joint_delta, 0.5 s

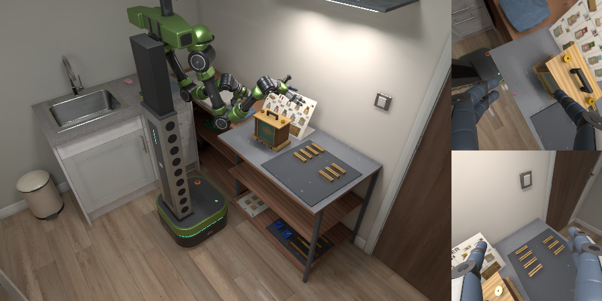R joints 56 10 132 57 -94 77, 472 -559 451, 71 -50 -50, -57 -82 0, 126, tips 0 -75 146, 12 74 147, -12 74 147. L joints -76 25 99 -42 -93 -157, 321 -261 313, 27 18 -94, 83 -54 13, 89, tips 0 54 145, 12 -52 147, -12 -52 147. Torso joints 734. Base. Camera -762 -1573 1331, 45 63 -63, 79 -61 -4

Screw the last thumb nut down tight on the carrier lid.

done
